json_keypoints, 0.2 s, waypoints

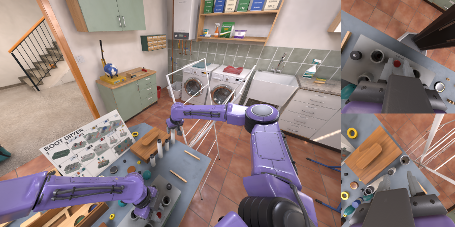R 603 -336 195, 33 -4 -94, -11 -99 0, 48. L 282 -76 108, -31 -27 -91, -66 75 1, 30. Base. Camera 126 -44 742, 69 -41 -59, -50 -86 0
{"right": {"points": [563.0, -331.8, 308.1, 607.0, -302.1, 195.2, 599.3, -370.1, 195.0]}, "left": {"points": [319.2, -43.4, 217.3, 265.2, -56.9, 108.1, 298.2, -94.1, 107.7]}, "base": [0.0, 0.0, 0.000]}

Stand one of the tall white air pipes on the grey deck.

{"right": {"points": [603.5, -361.1, 319.5, 647.9, -331.5, 206.7, 640.2, -399.5, 206.6]}, "left": {"points": [326.0, -12.8, 258.4, 281.1, -36.8, 147.0, 323.4, -62.8, 146.6]}}
